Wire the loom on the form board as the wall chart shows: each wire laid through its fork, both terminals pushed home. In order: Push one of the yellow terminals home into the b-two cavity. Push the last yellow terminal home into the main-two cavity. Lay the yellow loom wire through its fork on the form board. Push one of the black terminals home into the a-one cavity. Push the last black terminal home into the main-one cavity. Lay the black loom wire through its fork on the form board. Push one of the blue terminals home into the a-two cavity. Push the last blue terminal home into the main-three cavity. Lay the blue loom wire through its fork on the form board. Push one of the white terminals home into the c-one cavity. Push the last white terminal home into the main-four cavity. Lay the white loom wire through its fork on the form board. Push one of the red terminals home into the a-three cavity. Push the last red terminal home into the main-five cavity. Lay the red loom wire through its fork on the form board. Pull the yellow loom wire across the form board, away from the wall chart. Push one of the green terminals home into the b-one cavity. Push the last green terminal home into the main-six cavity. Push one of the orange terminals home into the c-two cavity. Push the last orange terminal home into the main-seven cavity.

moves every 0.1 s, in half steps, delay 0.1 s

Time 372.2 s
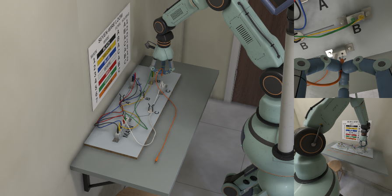C538 R519793672500600500592500539002t500489632i506503630m493506633e569675629

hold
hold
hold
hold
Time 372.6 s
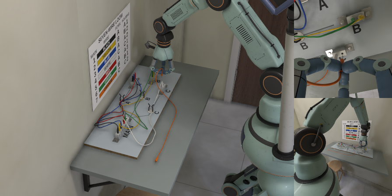C538 R519793672500600500592500539002t500489632i506503630m493506633e569675629

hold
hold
R504518495
R507534493
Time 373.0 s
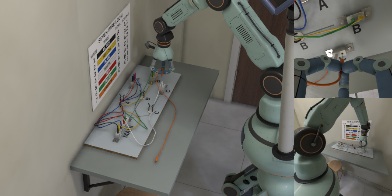C538 R519793671500600500592500539002t500489632i506503630m493506633e569675629

R509536491
R510530490
R510522493
R506516498
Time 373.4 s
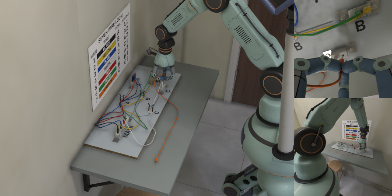C538 R521801669500600500592500539002t500489632i506503630m493506633e568677630

R501512502
R498510504
R498506504
hold
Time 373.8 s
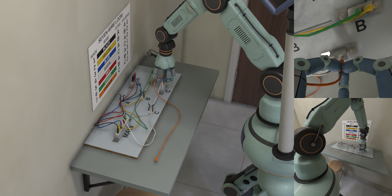C538 R521803670500600500592500539002t500489632i507503631m493506633e567678631

hold
hold
hold
hold
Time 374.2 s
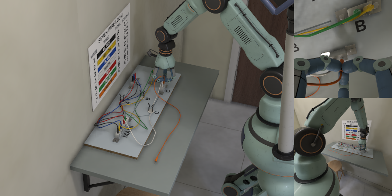C538 R521803670500600500592500539002t500489632i507503631m493506633e567678631

hold
hold
hold
hold
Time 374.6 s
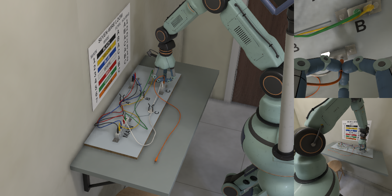C538 R521803670500600500592500539002t500489632i507503631m493506633e567678631

hold
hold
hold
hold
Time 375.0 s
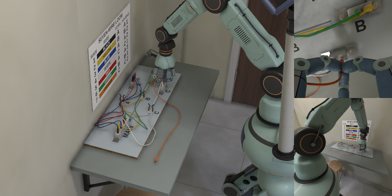C538 R521803670500600500592500539002t500489632i507503631m493506633e567678631

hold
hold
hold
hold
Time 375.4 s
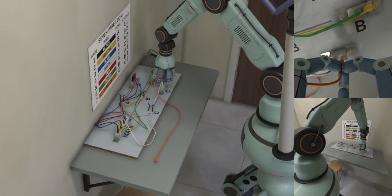C538 R521803670500600500592500539002t500489632i507503631m493506633e567678631

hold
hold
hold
R497506502
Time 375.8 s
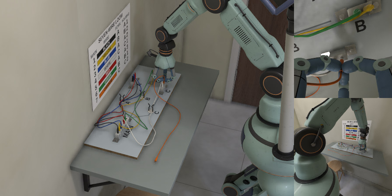C538 R521803670500600500592500539002t500489632i507503631m493506633e567678631

R495510503t500513491i487493489m516489485
R495516503t500516488i483491484m520487480
R497518502i482490483m521486479
R498522501
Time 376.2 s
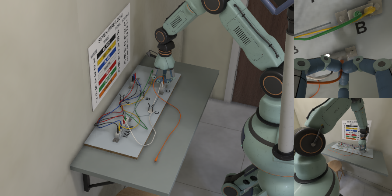C538 R521804670500600500592500539003t500489632i507503630m493506633e566679631

R498526501
R498522501
hold
hold
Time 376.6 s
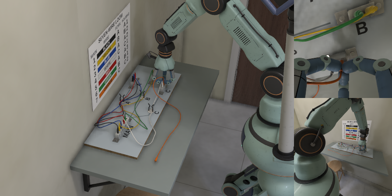C538 R521806670499600500592501540003t500489632i507503630m493506633e566680632

R498506501
R498498501
R498496501
hold
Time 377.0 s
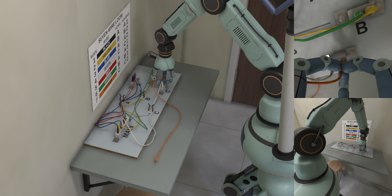C538 R521805670500600499592500539002t500489633i506503631m493506633e566680632

Rt500517487m522486478
hold
hold
Rt500511490i487493488m515489484
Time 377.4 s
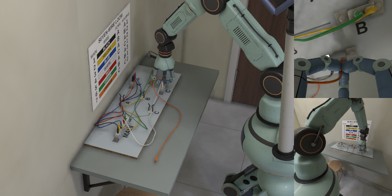C538 R521805670500600500592500539002t500489633i506504631m493506634e566680632

Rt500501497i499500497m502497494
Rt500493500i508505501m493502499
Rt500492500i510506501m491503499
Ri510505503m491504501
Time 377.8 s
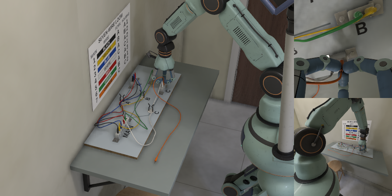C538 R520805670500600500592500539009t500486632i509506631m490506632e566680632

Ri504502501m496502501
Rt500500499
R502494499t500501500
R499462491
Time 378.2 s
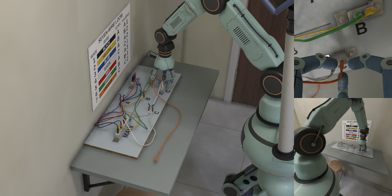C538 R520805670500600500592500539021t500482632i516509632m484509633e566680632

R497430478
R497424453500488500500
R495438430500474500500
R492462408500452500500
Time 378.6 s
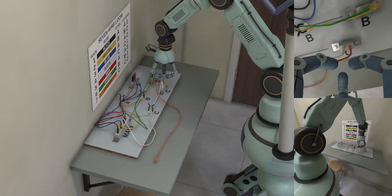C538 R520791663499600500589501545020t500482633i516509632m484509633e570672625

R490484395499434498500
R488494389499424498500
R489498386499418498500
R489500383499416498500
